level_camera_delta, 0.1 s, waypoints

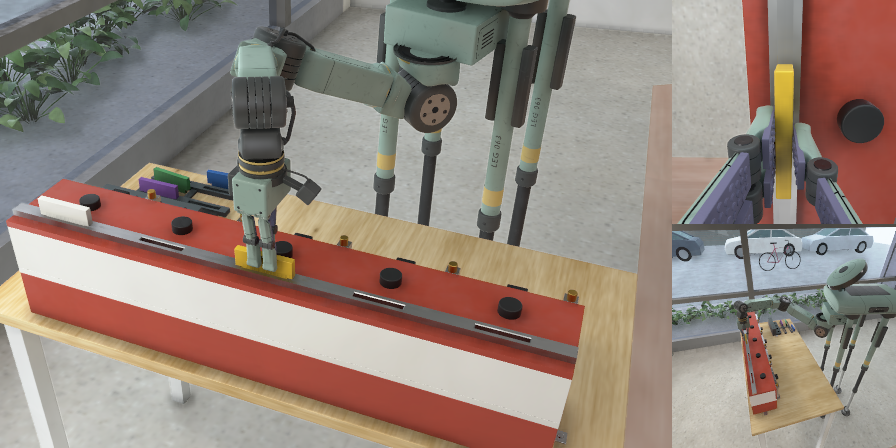R -90 673 903, 0 100 -1, 36 1 93, 11. Base. Camera 1679, 1 56 83, 100 -2 0

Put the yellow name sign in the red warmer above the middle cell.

R500500500501500500510 B500500500
